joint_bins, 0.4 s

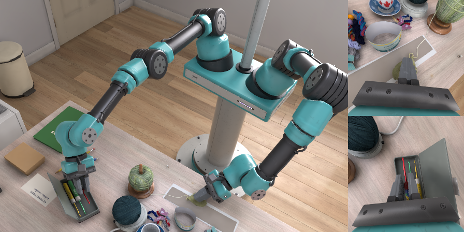R joints -6 83 23 13 54 102, 918 -71 68, 33 52 -79, 93 -30 20, 13. L joints 19 51 102 116 28 10, 666 233 27, 68 -44 -58, -55 -84 -1, 0. Camera 1197 472 1012, -57 -40 -72, -63 78 6

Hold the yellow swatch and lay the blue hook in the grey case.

130 136 120 130 132 127 1 128 128 128 128 128 128 0
